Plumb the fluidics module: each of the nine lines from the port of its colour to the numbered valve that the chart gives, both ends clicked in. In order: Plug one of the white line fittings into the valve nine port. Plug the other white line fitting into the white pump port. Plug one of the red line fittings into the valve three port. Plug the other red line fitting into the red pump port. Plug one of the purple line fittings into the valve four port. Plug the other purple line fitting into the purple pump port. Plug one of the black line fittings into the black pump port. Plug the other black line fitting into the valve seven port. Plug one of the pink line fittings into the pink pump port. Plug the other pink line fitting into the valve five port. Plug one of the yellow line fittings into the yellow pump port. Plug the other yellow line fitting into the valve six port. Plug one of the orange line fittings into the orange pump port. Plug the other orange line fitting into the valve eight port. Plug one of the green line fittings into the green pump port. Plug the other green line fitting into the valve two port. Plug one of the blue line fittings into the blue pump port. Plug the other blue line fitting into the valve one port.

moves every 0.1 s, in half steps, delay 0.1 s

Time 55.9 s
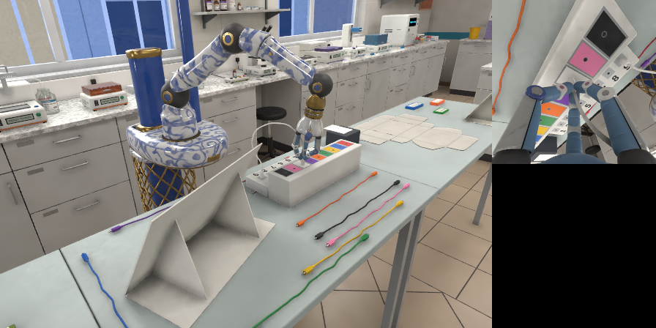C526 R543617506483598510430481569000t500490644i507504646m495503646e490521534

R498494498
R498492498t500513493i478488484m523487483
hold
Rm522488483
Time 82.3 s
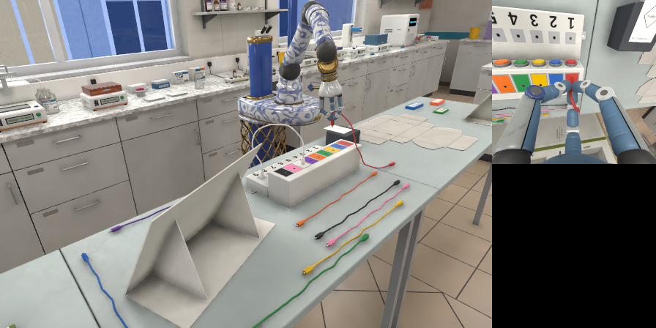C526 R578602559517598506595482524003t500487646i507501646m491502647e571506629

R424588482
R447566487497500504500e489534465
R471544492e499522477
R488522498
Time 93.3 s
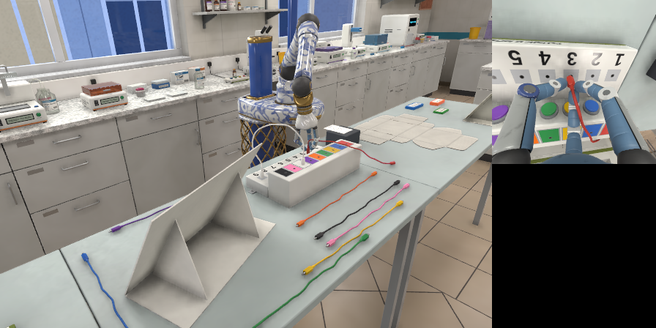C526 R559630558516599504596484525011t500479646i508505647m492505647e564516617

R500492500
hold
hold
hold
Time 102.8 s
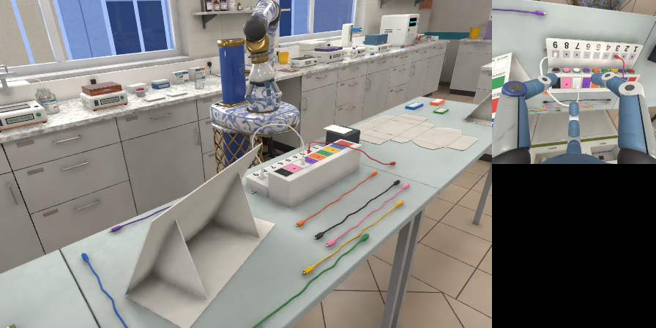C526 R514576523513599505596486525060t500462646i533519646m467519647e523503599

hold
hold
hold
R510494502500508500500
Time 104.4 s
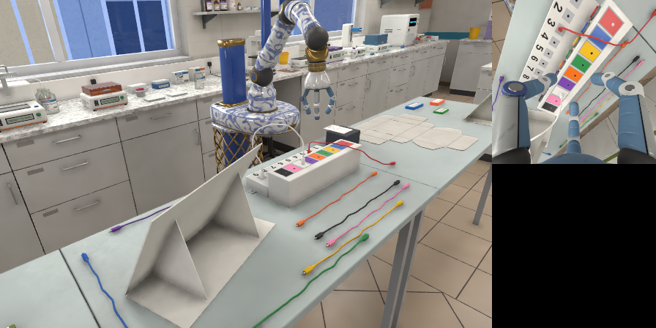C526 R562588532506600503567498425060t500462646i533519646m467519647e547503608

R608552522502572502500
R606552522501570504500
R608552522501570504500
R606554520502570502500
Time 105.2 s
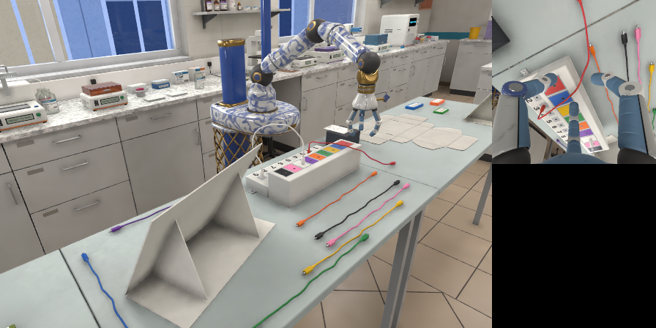C526 R608611541500600501470501405060t500462646i533519646m467519647e576524612

R600566520498564502500
R594574517498552502500
R585582515498540500500
R565580513498524498500
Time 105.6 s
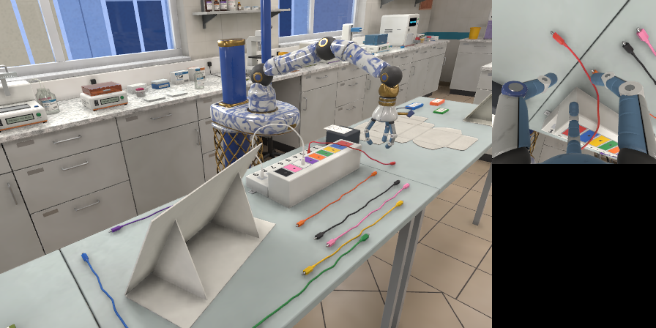C526 R629625545498600500432498427060t500462646i533519646m467519647e586542611

R547574510498512498500
R526554503
R511536498499502496500
R502516498
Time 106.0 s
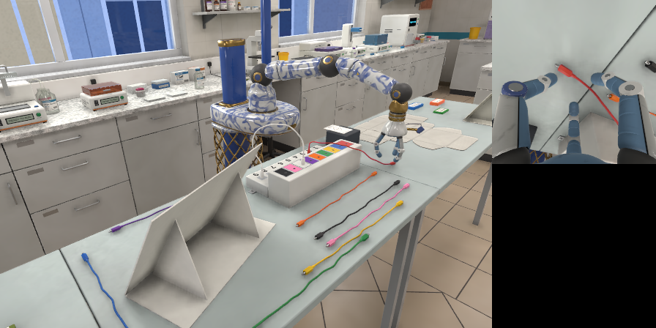C526 R639640547497600499424497436060t500462646i533519646m467519647e589558608

R500504500
hold
hold
hold
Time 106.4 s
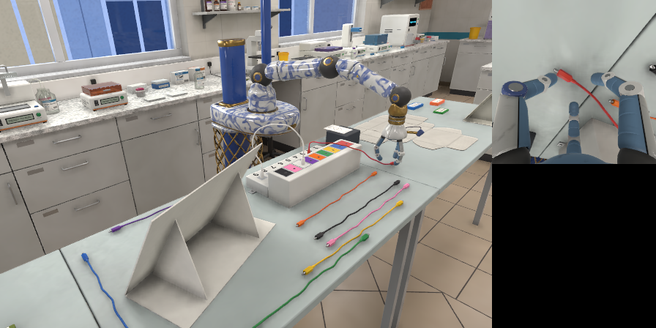C526 R640642547499600498423498436060t500462646i533519646m467519647e589559608

hold
hold
R498500500
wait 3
Rt500495500i493496502m508495501
Rm507496502
Ri493496502m508496501
Ri491495500m510495500
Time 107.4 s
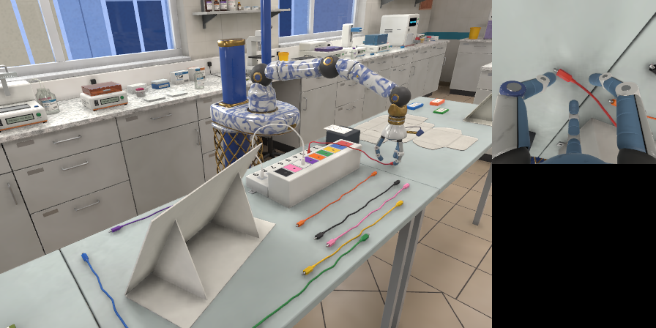C526 R640642547499600498423498436055t500459646i529517648m472516648e589558608

Ri490494499m511494499
Ri489494498m510494498
Ri492495498
Ri495497499
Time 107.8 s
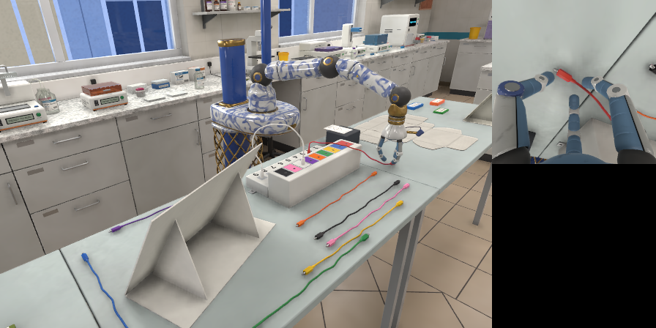C526 R639642547499600498423498436040t500457646i518511648m483510648e589558608

hold
hold
R501504494500500502500
R500512492501498504500
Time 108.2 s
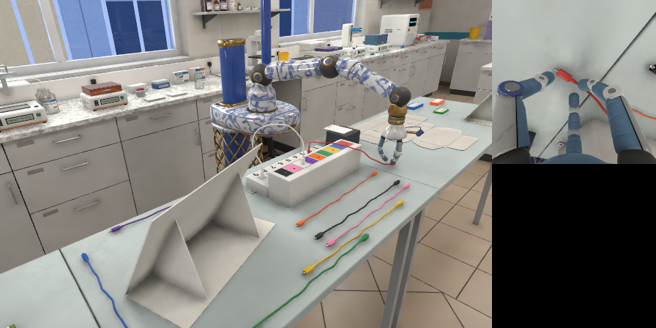C526 R639642547499600498423498436034t500457646i514508647m486508647e589558608

R499516494
R500516498
R500514500
R500514500
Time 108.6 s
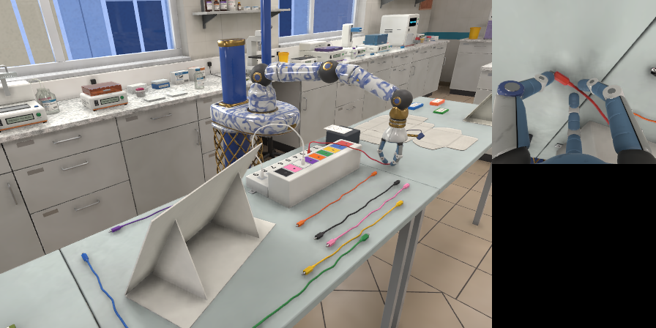C526 R640645546497600499424497435034t500457646i513508647m486508647e588563605

R500512500
R500508500t500499500
Rt500500501
hold
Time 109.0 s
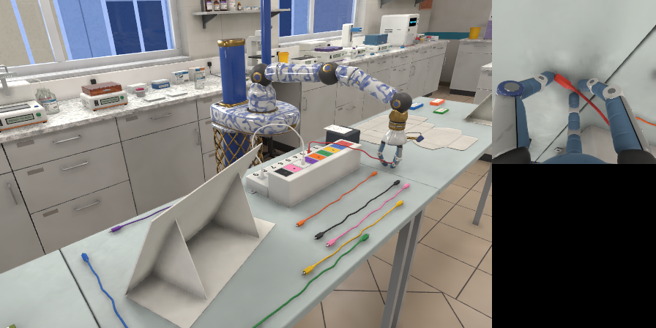C526 R640648546497600499424497435034t500457646i513508647m486508647e588565605

Rt500501501
Rt500501500
Ri494496500m507496500
Rt500501499
hold
Rt500500499
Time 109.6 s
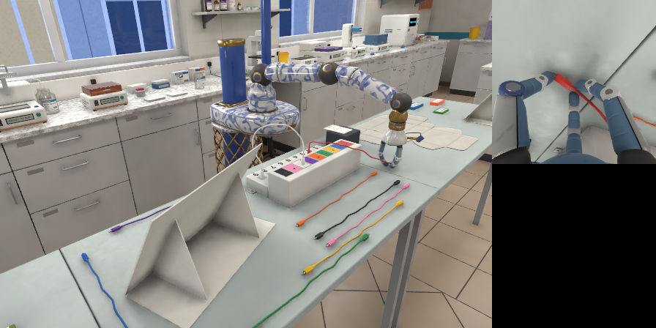C526 R640648546498600499424498435028t500457647i510505647m490506647e588565605

Rt500500499
hold
Ri499500500
R500500500t500500501
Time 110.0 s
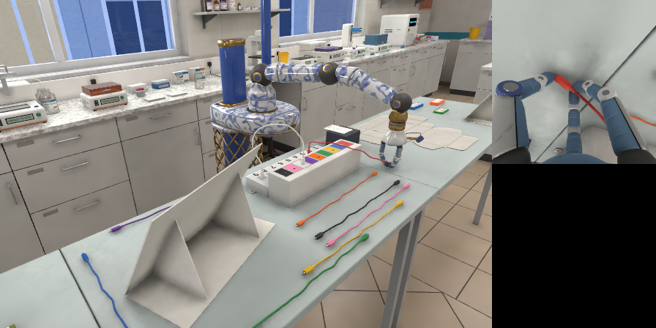C526 R639648546497600499424497435024t500457646i508504647m493504647e588565605

Rt500501502
Rt500501502
Rt500501502
Rt500501501
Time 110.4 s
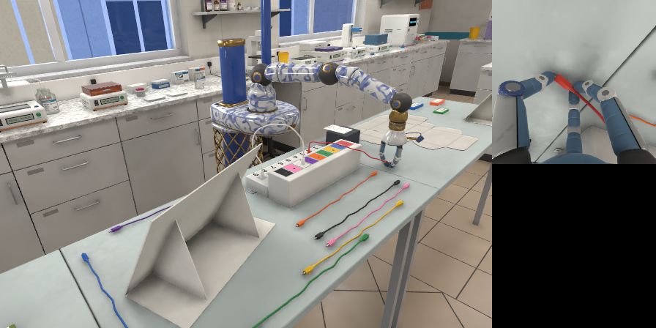C526 R640648546497600499424497435024t500458647i508504647m493504647e588565605

Rt500500499
R498502498502500498500t500499498
R495500495514502482500t500497497
R489496492529502467500t500497497
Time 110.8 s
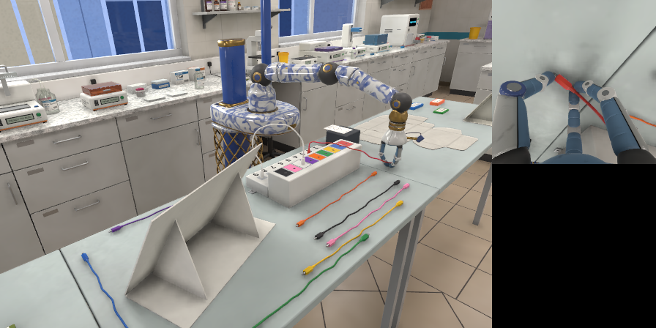C526 R640648546498600500424498435024t500457647i508504647m493504647e588565604

R486492489540500453500t500499499e456476444
R488490487543500448500t500501501
R490490490546500446500
R490488490545500448500t500501502
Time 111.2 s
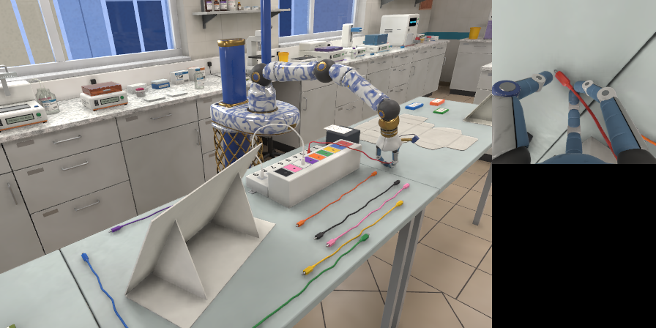C526 R638647545527593524429536440025t500455645i508504647m493504647e580560594

R492486490535500456500t500501501
R495486495527500469500
R496490497516500483500
hold
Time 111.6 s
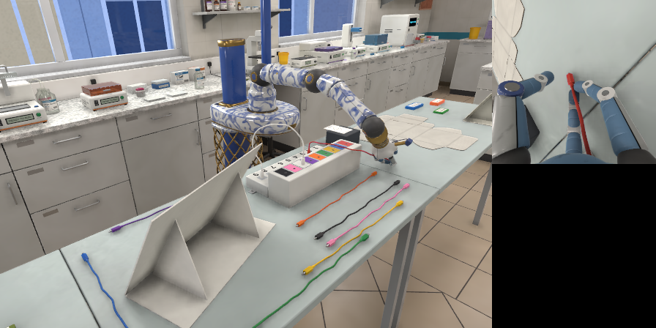C526 R638644544552572545445569454024t500457647i508504647m493504647e568569582

hold
hold
R500500500t500509501
Rt500504503
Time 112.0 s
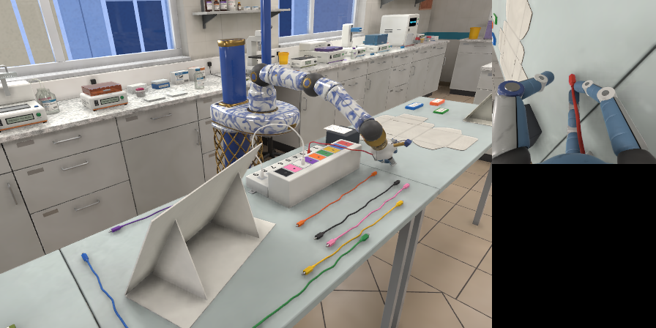C526 R638643544554569547447572456024t500457647i508504647m493504647e566571581

Rt500504503
Rt500505502
Rt500508501
Rt500510500
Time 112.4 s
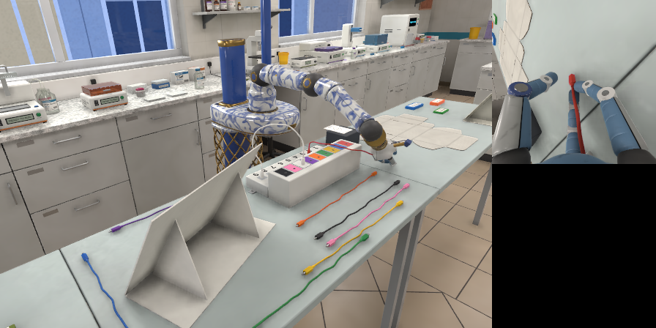C526 R638644544554569547447572456020t500463650i508504647m493504647e566571581

Rt500510499
Rt500511499
Rt500511498
Rt500511498
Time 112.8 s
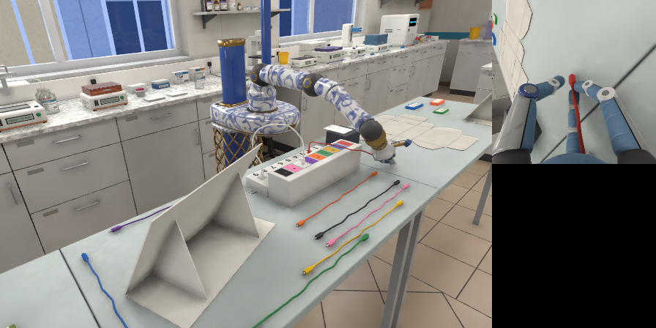C526 R638644544554569547447572456012t500476649i508504647m493504647e566571581

Rt500509498
hold
Rt500502499
R500494500
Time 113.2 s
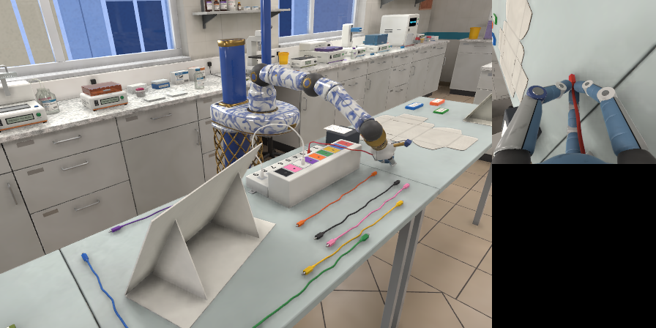C526 R638644544554569547447572456004t500488647i508504647m493504647e566571581

R500488500
R500478502500502502500
R498468502498504508500
R495454503494506517500
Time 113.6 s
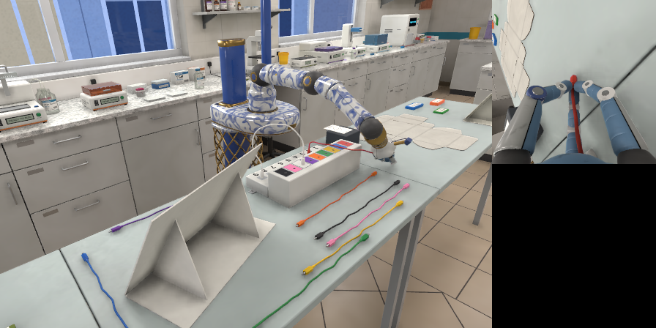C526 R638641544554569547446572456004t500488647i508504647m492504647e567568581

R491442504492508527500
R487432505490512537500
R480428506487514542500
R476426507485516546500
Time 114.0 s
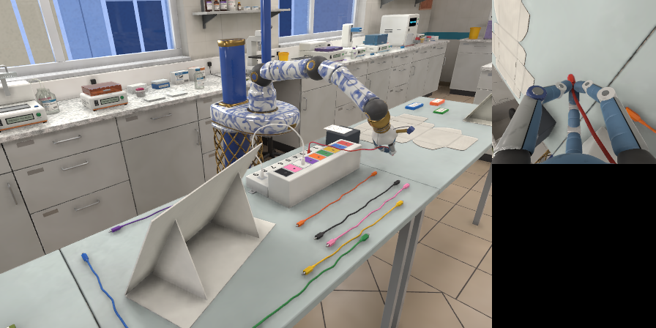C526 R635630544544580540431559457004t500488647i508505647m492504647e571553587

R470426508482520547500
R468428508480520547500
R465428509480522547500e529464559
R462428508478522547500
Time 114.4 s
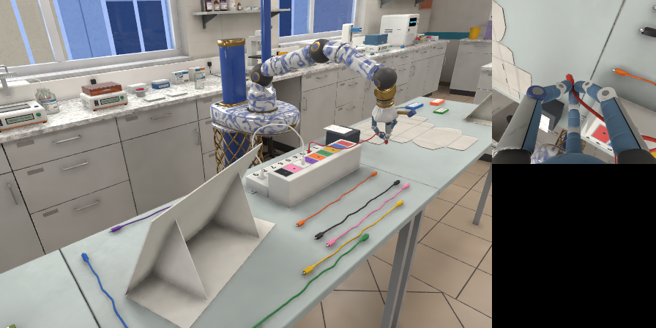C526 R629615545520595525412528463004t500488647i508505647m492504647e577539599

R459428510477522544500
R453424509478526538500
R447420510481530531500
R436412512485534522500
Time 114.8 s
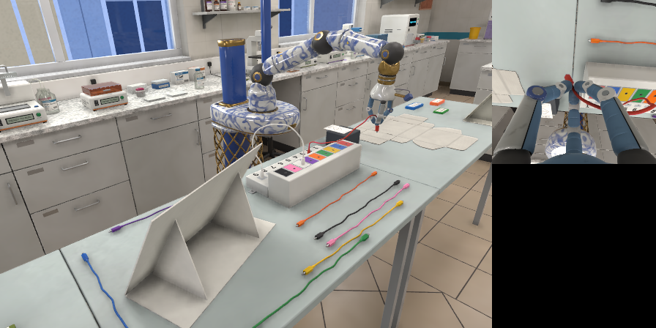C526 R619600546493599509403495477004t500488647i508505647m492504647e581532610

R428414512489536514500t500501500
R424442511492536509500t500502500
R429482508495534505500
R442534506497528504500
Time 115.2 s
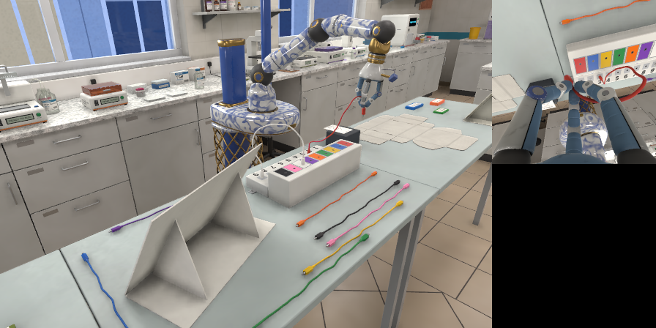C526 R605584549484599503401484504004t500488647i508505647m492504647e578521619

R458576506497520504500t500501499e512506521
R475596503498510502500t500500498e522522513
R489592502
R496568501500502500500
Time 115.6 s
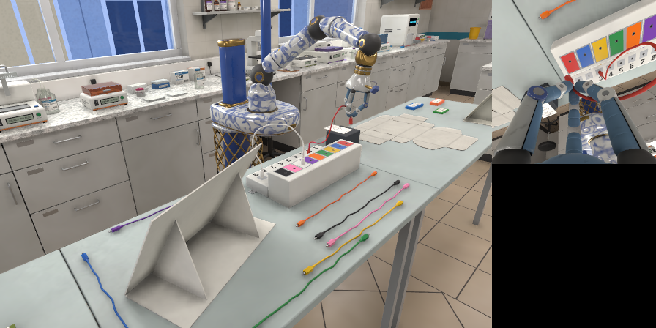C526 R595596550484599503403483519004t500488647i508505647m493504647e579520624

R498544500
R500520500t500500501
hold
hold
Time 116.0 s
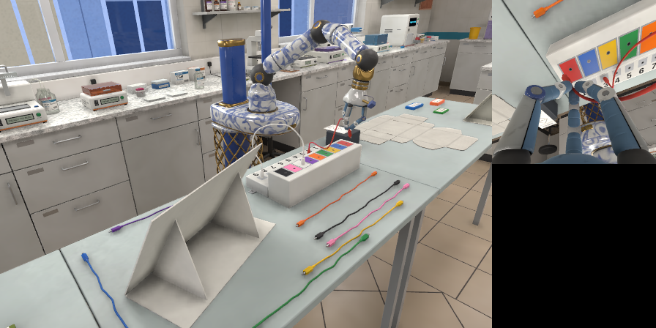C526 R595607550483599504403483520004t500488646i508505647m492504647e581523623

Rt500501501
hold
Rt500502501
Rt500501500
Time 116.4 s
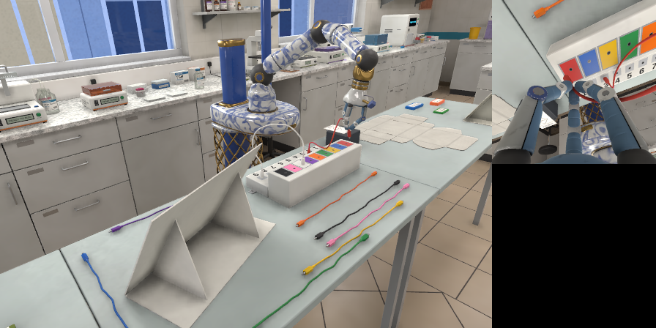C526 R595607550484599504403483520004t500489647i508505647m492504647e581523623

hold
Rt500499499
R500502500495500505500t500498498
R500508500487498514500t500497499
